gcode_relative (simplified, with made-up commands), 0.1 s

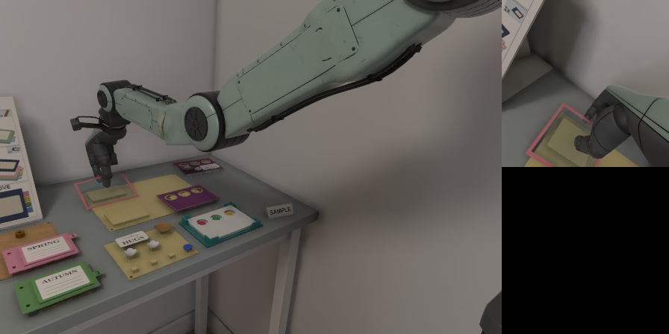R 829 156 42, -13 -1 -99, 99 6 -13, 17, tips 19 32 149, 20 83 151, 8 52 90, -13 48 79. Base. Camera -110 393 461, 72 -58 -37, -60 -80 8

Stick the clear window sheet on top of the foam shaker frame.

G91 G1 X0.0 Y0.0 Z-0.6 A0.0 B0.0 C0.0 S12.8
M100 (thumb) 0.0 1.5 0.0
